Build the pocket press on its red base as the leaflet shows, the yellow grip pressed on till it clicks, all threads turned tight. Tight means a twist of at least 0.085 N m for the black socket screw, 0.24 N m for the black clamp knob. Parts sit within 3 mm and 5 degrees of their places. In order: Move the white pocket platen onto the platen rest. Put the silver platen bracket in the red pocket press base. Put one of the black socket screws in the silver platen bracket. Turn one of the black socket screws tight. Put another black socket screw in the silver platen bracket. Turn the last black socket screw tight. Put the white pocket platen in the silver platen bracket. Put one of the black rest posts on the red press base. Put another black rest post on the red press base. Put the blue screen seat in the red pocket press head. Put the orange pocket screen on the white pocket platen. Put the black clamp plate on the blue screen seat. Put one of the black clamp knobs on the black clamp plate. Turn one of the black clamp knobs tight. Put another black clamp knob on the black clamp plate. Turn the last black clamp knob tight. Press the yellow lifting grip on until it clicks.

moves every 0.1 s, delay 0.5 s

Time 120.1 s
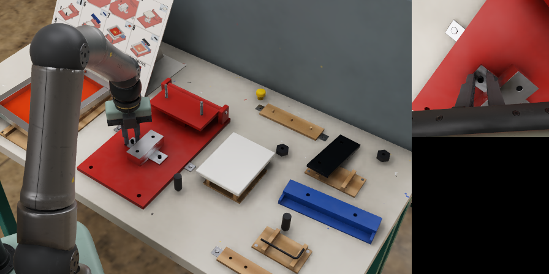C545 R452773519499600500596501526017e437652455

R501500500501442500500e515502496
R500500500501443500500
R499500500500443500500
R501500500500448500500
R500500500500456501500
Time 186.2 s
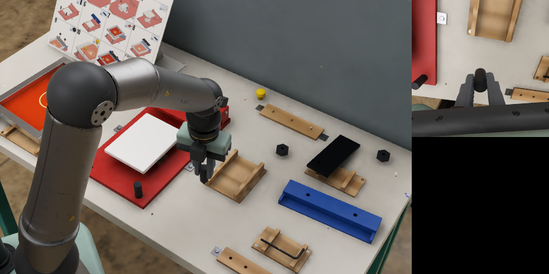C545 R496750471501600500593499464018e453638412

R441504524
R442509524e508506520
R444514522500499501500
R454522518
R466528513
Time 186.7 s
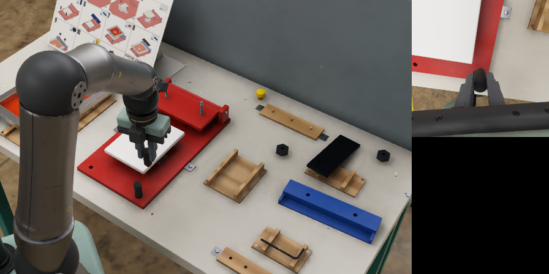C545 R466750483500600500593499464018e442637415

R482525508
R493518503
R499509500
hold
R500500500
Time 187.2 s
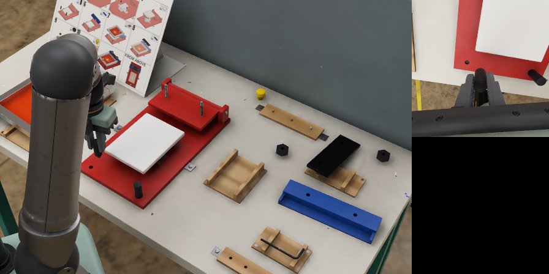C545 R432757496500600499594500465018e446640428

R500500500
hold
R500501500
R500503500
R500505500
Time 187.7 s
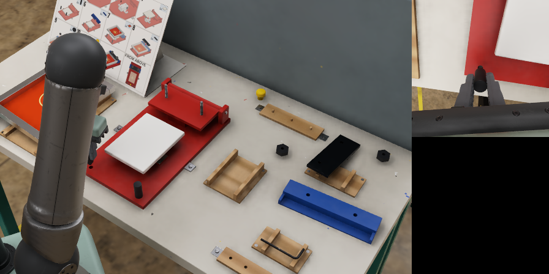C545 R427765498500600500594500465018e448644436

R500507500501500499500
R500509501
R500510500500500500500
R500508500
R500505500
hold
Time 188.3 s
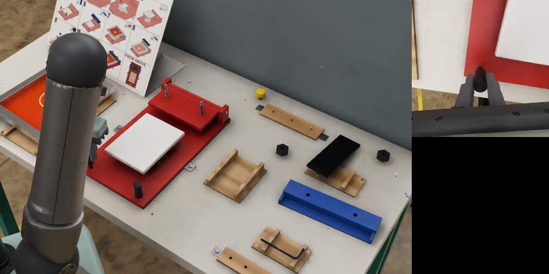C545 R427766498500600500593500465018e448644437

R500501500
hold
hold
R500500500500500500514
hold
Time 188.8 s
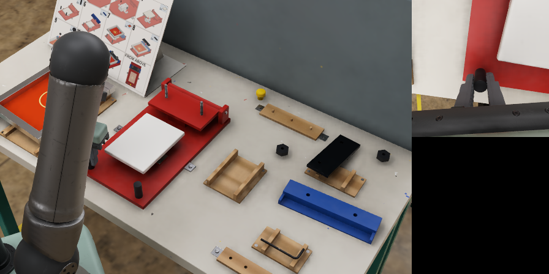C545 R427771499500600500593500464018e448646440

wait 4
R500491500
R502480500
R507464499500497500500
R515452497500494500500
R529451493500491500500
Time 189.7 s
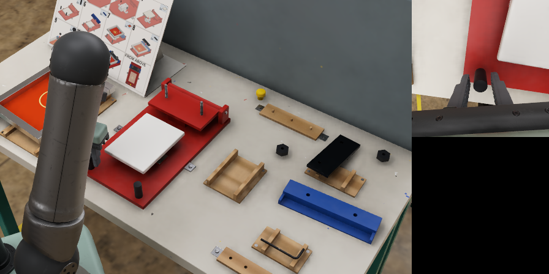C545 R427771499500600500593500464032e448646441

R542458490499489500500
R552469489499488500500
R557479487500487500503
R562489486500486500500
R563495486500485500504
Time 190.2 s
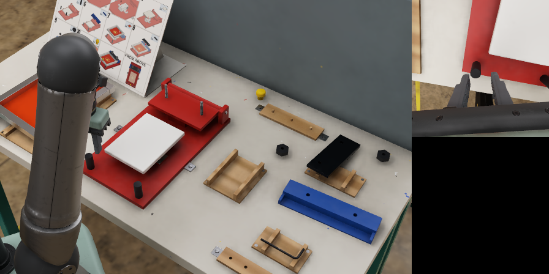C545 R430756498500600501595500469032e445640429

R563498486499484500500
R562499486500483499505
R562501486500483499500e531507495
R562500486500483499505
R563500486500482500500
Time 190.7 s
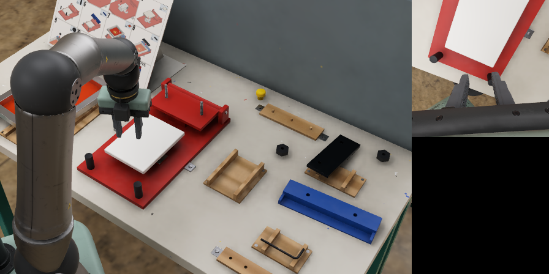C545 R455741492500600501599500489035e442636415

R562500486500482500504
R562501486500482499500
R562500486500483499505
R562500487500483499500
R562501487500483500503
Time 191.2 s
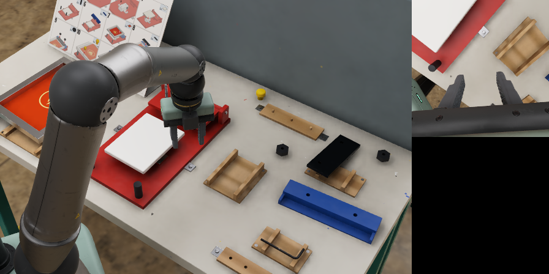C545 R490740485500600500598500520050e457640412

R562503486500484500500
R562506486500484499500
R560513487500485499500
R557521488500486499500
R551532489500488499500
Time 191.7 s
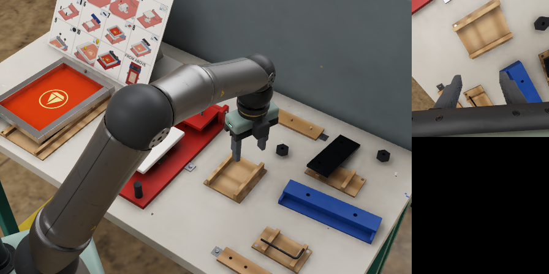C545 R525740477500600500586500552059e477649409

R542542491500489499500
R528546495500491499500
R515544498500493499500
R506532500500496499500e511518498
R502520500500498500500e507512497
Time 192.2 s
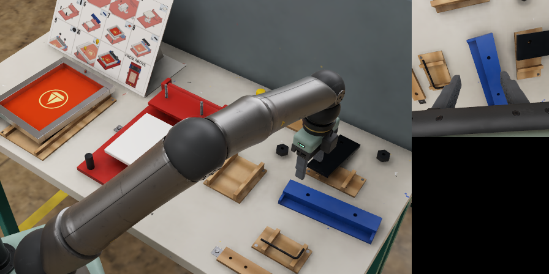C545 R559744469499600500566500575062e497666409

R500509500e502504499
R499503501
hold
hold
hold
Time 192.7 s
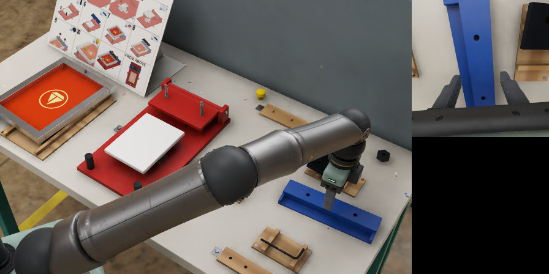C545 R576768466500600499552501586062e509683410

hold
hold
R499499501
hold
R500500500
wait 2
R500503500
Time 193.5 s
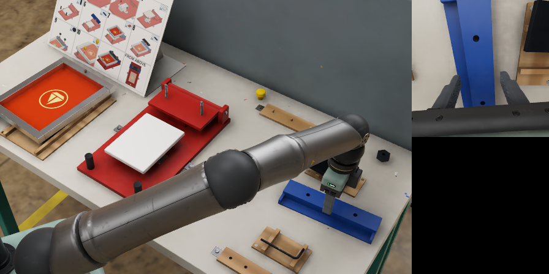C545 R575770466500600500551500586062e510684410

R500507500
R501512501
R501515501
R500513500
R500508499
R500503500
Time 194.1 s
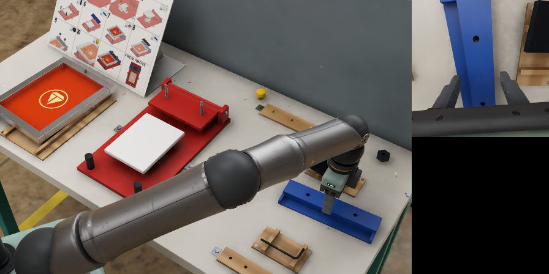C545 R575771466500600500551500586062e510684410

R500501500
hold
hold
R500500500500500500460
R500500500500500500460
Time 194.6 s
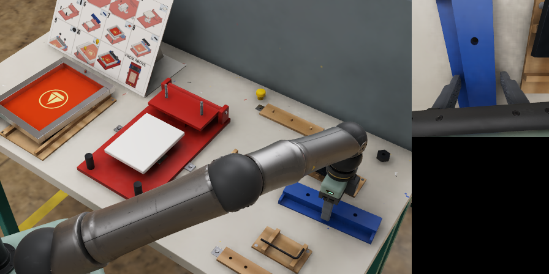C545 R576777466500600500551501586062e511687411

R500500500500500500460
R500500500500500500490
R500500500500500500490
R500500500500500500490
hold
hold
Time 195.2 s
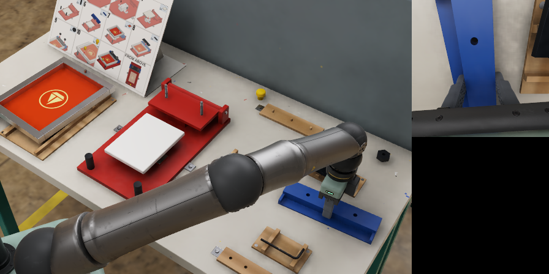C545 R576777466500600500551500586043e511687411

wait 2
R500491501
R499481501
R494465505
R488453511
R478451520
R468458528500501500500
R461469535
R457478539500501500500
R456486540500501500500
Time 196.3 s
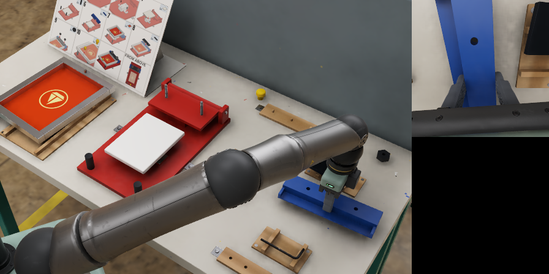C545 R575769467500600500551500586043e509683411

R455490540500502500500e486489516
R454493541
R454495541500501501500
R454495541500501501500
R455495541500502500500
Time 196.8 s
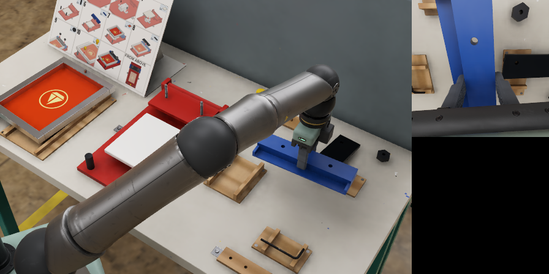C545 R559750481500600500552500585043e499669417

R454495541
R454496541501501500500
R454496541
R454496541500501500500
R454498541500501500500
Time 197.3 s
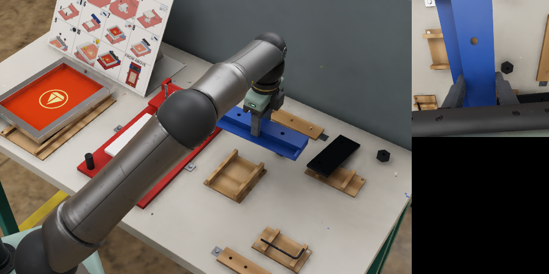C545 R531745505500600499555501584043e491665428

R456501540
R461506535500501500500
R469509528
R480511518
R491511508
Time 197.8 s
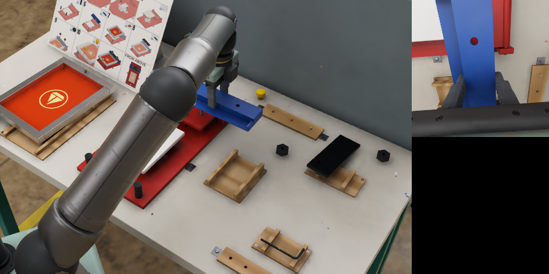C545 R508744526500600500557500582043e482665443

R497506503e504505502
R499501500e504503499
Re501500499
hold
R500499500
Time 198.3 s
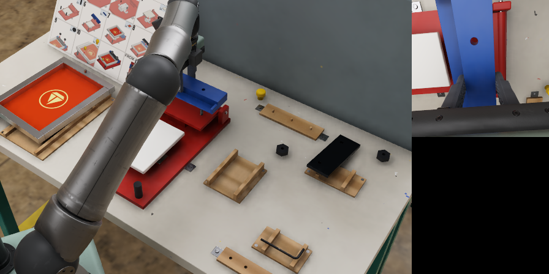C545 R487747545500600500558500581043e475671457

R500500500
R500501500
R501502500
R501504500
R501506500
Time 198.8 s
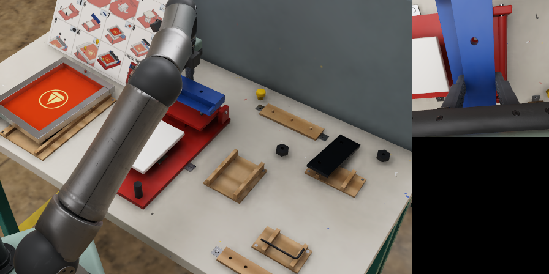C545 R486749546500600500558500581043e476672458

R500507500
R500505500
R500503500
hold
hold
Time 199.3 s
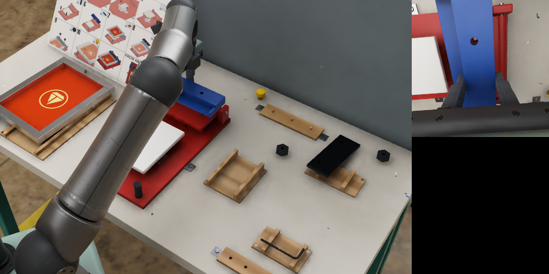C545 R486751546500600500558500581043e477673458

hold
R500502500
R500506500
R500511500
R500514500
R500516499
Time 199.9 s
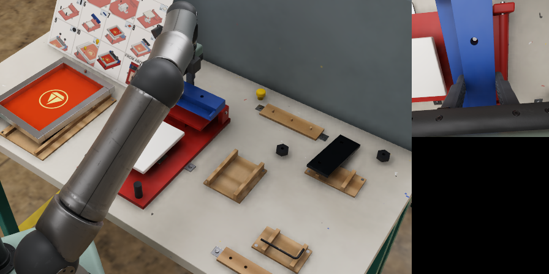C545 R486754546500600500558500581043e477674459

R500515499
R500511500
R500506500
R500502500
hold
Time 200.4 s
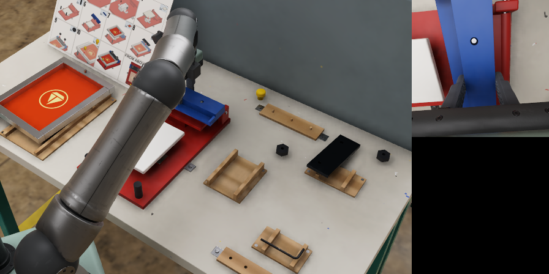C545 R486759546500600500558500581043e478675459

hold
R500500500500501500513
hold
R500500500500500500500
hold
hold
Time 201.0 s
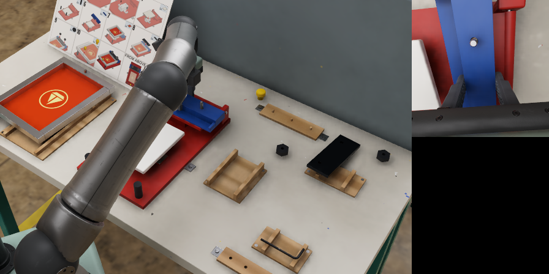C545 R486764546500600500558500581043e479677460

hold
R499490500
R497479500500502500500
R487465500500508500500
R473458500500515500500
R457462500500523500500
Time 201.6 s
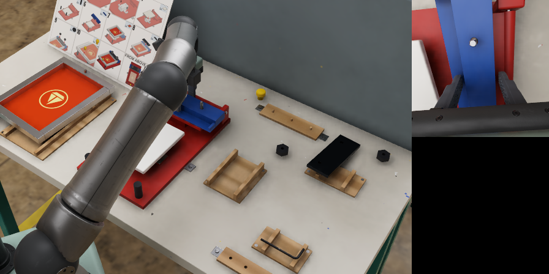C545 R486764546500600500559500581056e479677460

R446473500500529500497
R441484500499533500500
R439491500500535500500
R439498500500537500500
R439502500500538501497
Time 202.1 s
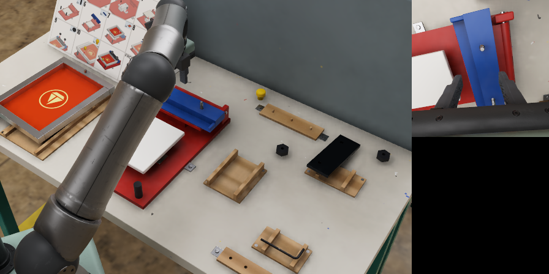C545 R480750546500600500568500573056e473670458

R439507500500537501500e472496507
R441512500500536500500
R444523500500535500500
R450533500500532500500
R465540500500526500500
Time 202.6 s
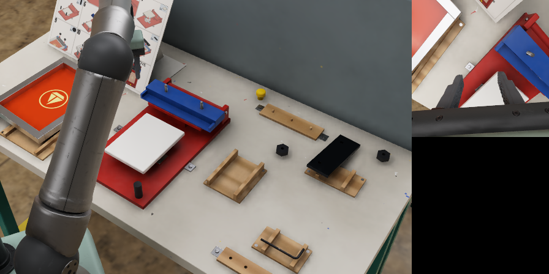C545 R448742546501600500598499519053e455660459

R479542500500520501500
R491533500500512501500
R497521500500505500500
R499509500501502500500
hold
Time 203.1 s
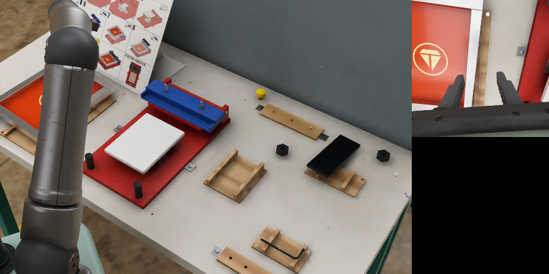C545 R417752546501600500589499454050e439660465

hold
R501503501
R501507502
R501512501
R500514500
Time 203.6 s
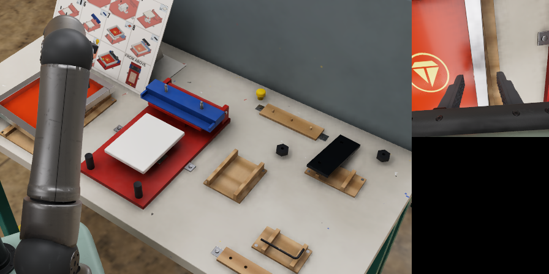C545 R411767546500600500577500436050e435665470

R500512500
R500508500
hold
hold
hold
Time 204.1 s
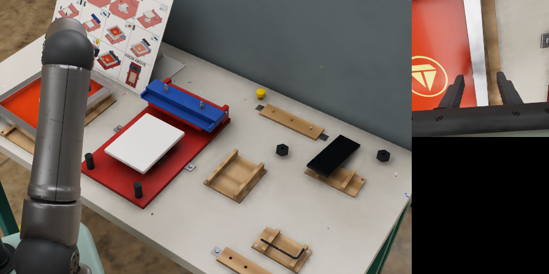C545 R411771546500600500577500436050e435666471

R500500500500500500460
R500500500500500500460
R500500500500500500460
hold
hold
R500500500500500500468
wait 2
